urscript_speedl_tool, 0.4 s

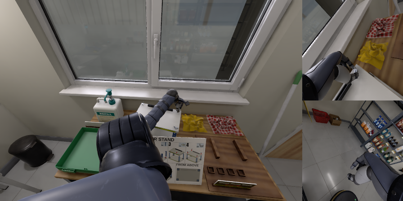R 544 489 -20, 0 100 -1, 43 -1 -90, 7, tips 15 31 125, 16 62 125, 6 44 75, -9 41 66, -21 39 59. L 216 615 643, 1 100 0, -68 0 -73, 5, tips 19 -32 124, 15 -62 125, 6 -44 74, -10 -40 66, -22 -39 60. Base. Head 72 39. Camera 829, 0 63 78, 100 0 0

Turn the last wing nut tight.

speedl(in_tool([0.000, 0.000, 0.000, 0.00, 0.00, 0.00]), a=5) # right
rq_move(237) # right
set_thumb([0.000, 0.000, 0.000]) # right
set_index([0.000, 0.000, 0.000]) # right
set_middle([0.000, 0.000, 0.000]) # right
set_ring([0.000, 0.000, 0.000]) # right
set_little([0.000, 0.000, 0.000]) # right
speedl(in_tool([-0.003, -0.004, 0.003, -0.01, 0.01, 0.67]), a=5) # left
rq_move(255) # left
set_thumb([-0.006, -0.001, -0.002]) # left
set_index([0.000, 0.002, 0.000]) # left
set_middle([0.000, 0.000, 0.000]) # left
set_ring([0.000, 0.000, 0.000]) # left
set_little([0.000, 0.000, 0.000]) # left
set_base([0.000, 0.000, 0.000])
set_head([0.00, 0.00])
